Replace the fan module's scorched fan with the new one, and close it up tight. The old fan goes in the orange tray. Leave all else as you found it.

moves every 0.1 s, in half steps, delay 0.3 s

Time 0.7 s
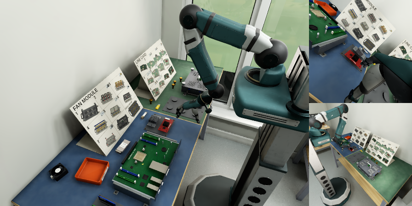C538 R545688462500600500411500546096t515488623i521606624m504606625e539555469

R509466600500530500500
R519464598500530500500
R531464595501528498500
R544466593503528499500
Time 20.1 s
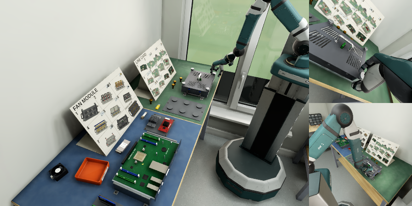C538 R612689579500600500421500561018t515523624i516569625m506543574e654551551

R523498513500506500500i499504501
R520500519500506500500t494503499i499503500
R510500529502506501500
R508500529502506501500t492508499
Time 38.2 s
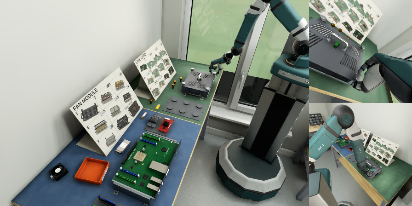C538 R613689583500600500423500564013t517527623i515567624m507544574e655551553

hold
Rt497512497i502489497
hold
Ri503488497
Rt499513497
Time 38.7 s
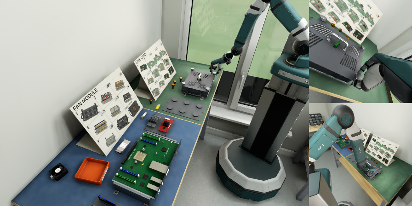C538 R613689583500600500423500564009t516530624i516564624m507544574e655551553

Rt499513497
Ri502489496
hold
Rt500499500i501503500
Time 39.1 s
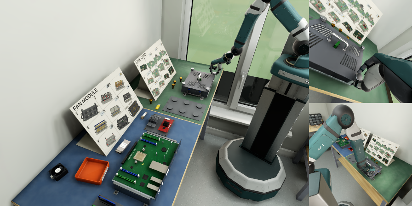C538 R613689583500600500423500564009t512530624i519563625m507544574e655551553

Rt500496500i501506500
Rt500496500i500506500
Rt502497500i498504500
Rt505498500i496502500
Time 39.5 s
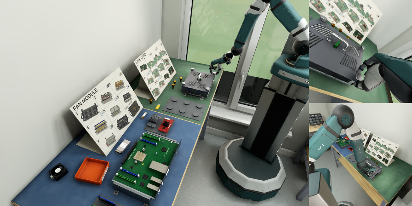C538 R613689583500600500423500564010t510529624i521564624m507544574e655551553

Rt506499500i494501500
Rt505500500i496499500
Rt503505499i498495499
Rt502511498i501489498
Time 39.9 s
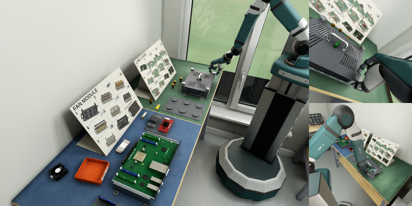C538 R613689583500600500423500564016t513526624i518569624m507544574e655551553

Rt501515497i502486497
Rt498512498i502488498
hold
Rt498511497
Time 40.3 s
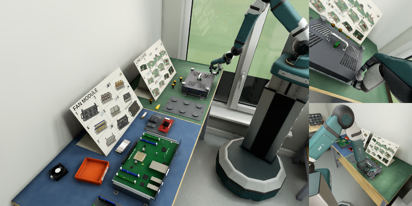C538 R613689583500600500423500564010t517530623i515565624m507544574e655551553

hold
Rt499512497i501489497
hold
hold
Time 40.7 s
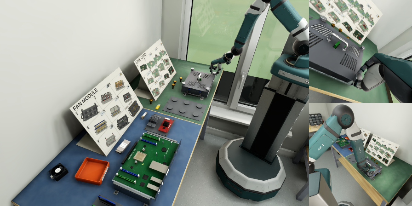C538 R613689583500600500423500564009t515530624i516564625m507544574e655551553

Ri502489497
hold
Rt502511497i501490497
Rt502504499i500497499
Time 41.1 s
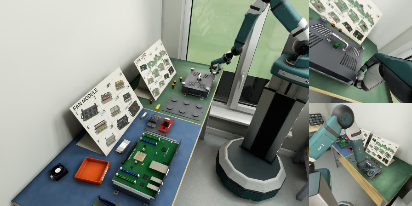C538 R613689583500600500423500564009t514530624i516564625m507544574e655551553

Rt502497500i500504500
Rt501495500i500505500
hold
hold
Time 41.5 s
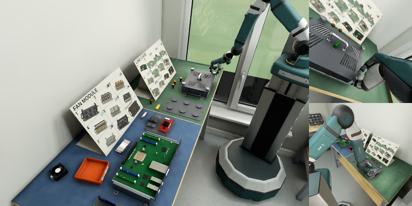C538 R613689583500600500423500564010t515529624i516564625m507544574e655551553

hold
hold
hold
Rt499500500i499500501
hold
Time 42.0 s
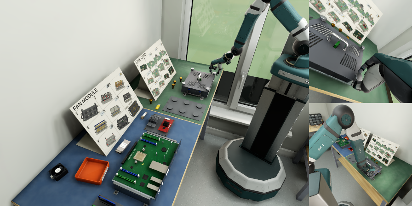C538 R613689583500600500423500564017t515525624i515569626m507544574e655551553

Rt499505500i499497500
Rt500505500i500494500
Ri500494500
Rt500504500i500495500
Rt500501499i500498499
Rt501505498i501494498m500500499
Rt501509497i502491497m500500497
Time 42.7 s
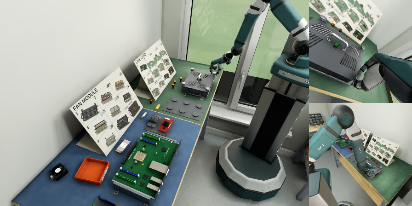C538 R613689583500600500423500564011t515528624i515565626m507544574e655551553

Rt501511497i502490497
Rm500500497
R500496500m500500497
R500494500t501509498m500500497
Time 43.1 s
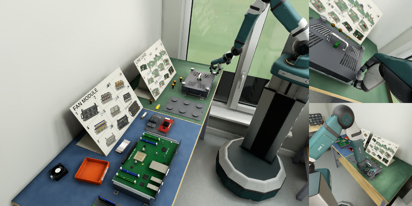C538 R613689583500600500423500564010t515529624i516564625m507544571e655551553

Rm500500497
hold
Rm500500497
hold
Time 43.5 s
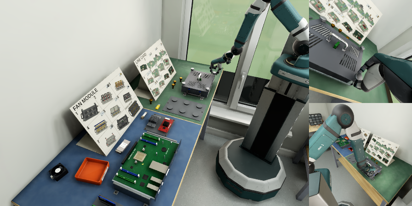C538 R613688583500600500423500564010t515529624i516564625m507544568e655551553

R500496500
R503476504m500500497
R508460515500504500500
R525468545500512500500
R539494570500520500500
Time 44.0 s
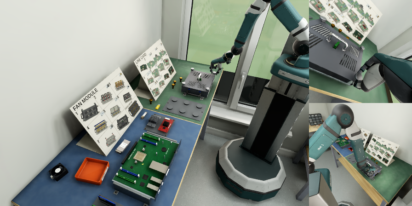C538 R613688583500600500423500564010t515529624i516564625m507544565e657549552

R536538564500518500500
R524576543500510500500
R512588521
R505580507
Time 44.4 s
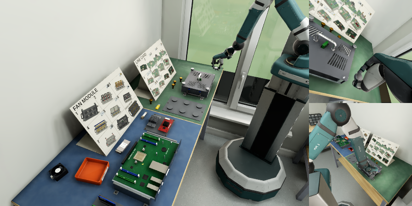C538 R619684594499600500430500572010t515529624i516564625m507544563e661550557

R504560500500500500500
R503536499
R502516501
hold
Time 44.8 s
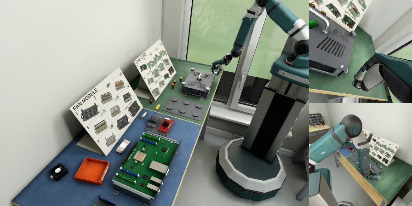C538 R621702597500600500432500574010t515529624i516564625m507544563e655564566

R500500500
hold
Rt501507498i501493498m500501500
Rt500502500i500498500m500501500
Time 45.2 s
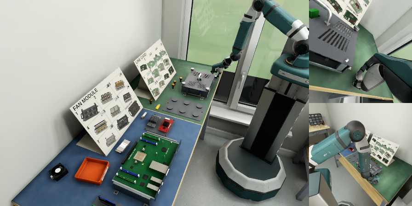C538 R621705597500600500432500574010t515529624i516564625m507544563e654566567

Rt500499500i500501500m500499500
Rt500497500i500503500m500499500
hold
hold
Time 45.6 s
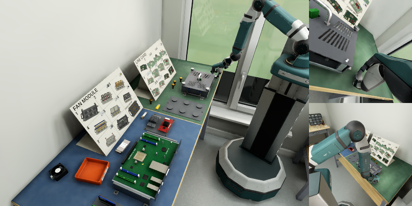C538 R621705597500600500432500574011t515528624i516565625m507545563e654566567

R500496500t500496500i500505500m500500503
R500476500t500496500m500499506
R500450500i500504500m499501507
R498422499t500498500m499500506
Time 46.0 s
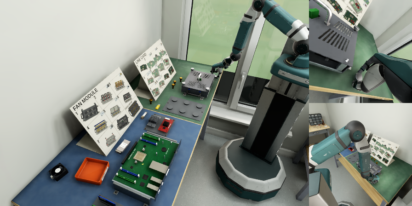C538 R621705597500600500432500574015t515526624i516568625m507544563e654565567

R489406499500498500500m500500506
R456418503500494500500i499501500m500500502
R421444506500488500500m500500502
R401474507500486500500m500500502
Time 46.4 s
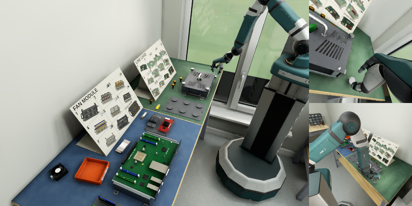C538 R620689597500600500432500573020t515522624i516572625m506543571e660552560

R390492507500486500500m500500502
R388498506500486500500
R389502504500486500500
R394508504500488500500
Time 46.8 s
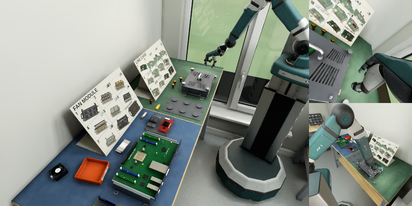C538 R600682599500600500425500566021t515522624i515572625m506543574e656552555

R407516504500490500500
R444530502
R480540499
R496528498501500503500
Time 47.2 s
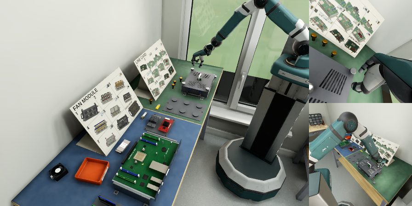C538 R578683601501600499419501559021t515522624i515573625m506543574e647561555

R501510498
hold
hold
R529500501500504500500t500499500
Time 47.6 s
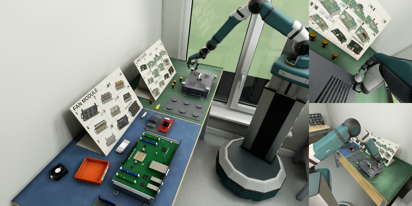C538 R575689601500600500419500558021t515522624i515573625m506543574e644566556

R549500499500506500500t500503500i500496500m500500499
R525498494500502500500t500501500i500501500m499500500
R494500490500498500500t500502500i501494499m500500499
R479502483500496500500t500505499i502489498m500500498
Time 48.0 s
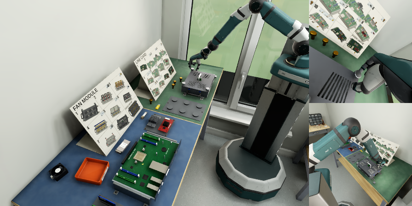C538 R580689601500600500420500560023t515522624i514576626m506544574e646564556

R481502475500494500500t501508499i503486498m500500497
R490500466501494498500m500500497
R493500468501494498500m500500497
R468502502i501486498m500500497
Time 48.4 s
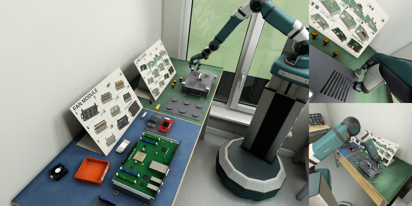C538 R578689599499600500419500559018t515527623i514577625m506544572e645564555

R439500539500500500500t500503499i500489498m500500497
R461500539500502500500t499492501i499506501m500500502
R504500520500504500500
R524498514500504500500t496491502
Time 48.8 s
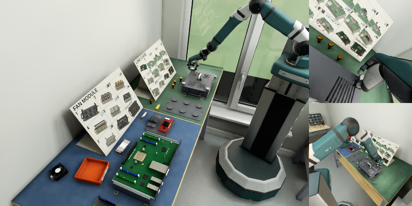C538 R570689599500600500417500556007t517531623i516563624m506543568e642568555

R523500520500504500500t493491502m500500502
R515500529500504500500t491492502m500500502
R512502530502504501500t488499500m500500502
R537502498t490506499m500500502
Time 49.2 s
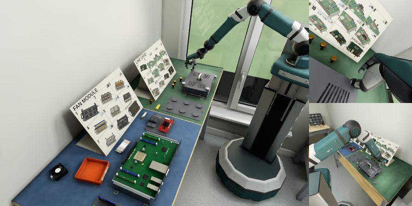C538 R572689603500600499419501559022t525520625i516570625m506543571e643568557

R559500460t493509498m500500502
R536498458500498500500t500505499
R495498478t503503500
R477502482498496499500t504502500i501495500
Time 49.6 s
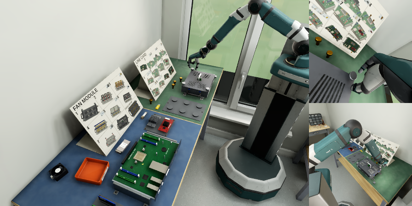C538 R580689602500600500420500561022t512520625i515571625m506543574e646564557

R478502476501494498500i501494500
R488500465501492498500i501492500
R492502467i502490499
R465502503i502487498
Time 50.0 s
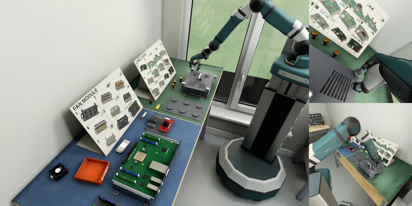C538 R578689599500600500419500559022t515523624i514577626m506543574e645564555

R440500542i501490498
R463500540500502500500i499500500
R504500520500504500500i499504501
R522498515502504501500
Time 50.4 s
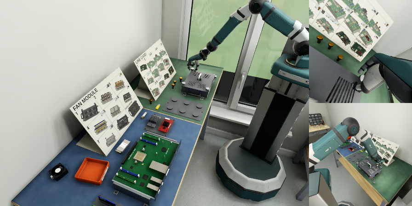C538 R570689599500600500417500556016t515523624i516566624m506543574e642568555

R521500521502504501500t495502500
R510500529500504500500t493503500
R507500530500504500500t492507499i500501500
R535500497t492512499
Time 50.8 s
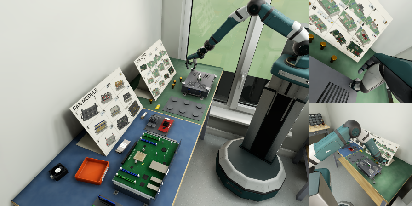C538 R572689603500600500419500559023t521518625i515569625m506543574e643568557

R559500462t495513498
R537498460t500504499
R497498479500496500500t503499500
R479502483i501495499
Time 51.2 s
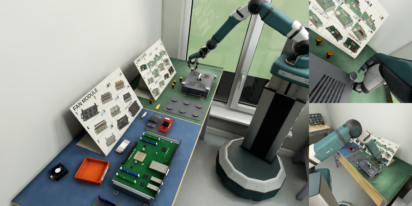C538 R580689602500600500420500560017t512525624i515570625m506543574e646565557

R479502474500494500500t502497500i502493499
R489500463500494500500t501498500i502492499
R492500467498494499500i502489499
R465502503i502487499
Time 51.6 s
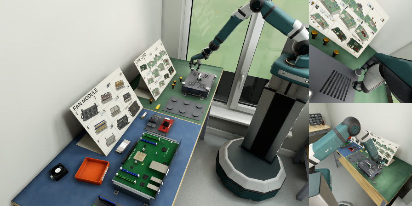C538 R578689599499600500419499559021t515524624i514577626m506543574e645564555

R439502539500500500500i501489498
R461502539500502500500i500499500
R506500521500504500500i499504500
R523496516i499505501
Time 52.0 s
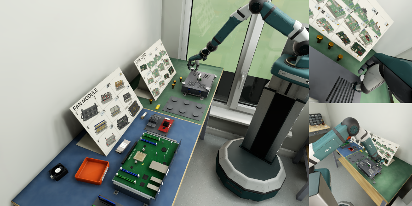C538 R570689599500600500418500557016t515523624i516566625m506543574e642568555

R521498521502504501500t494502500
R508500529500504500500
R507500530500504500500
R534500499t492512499
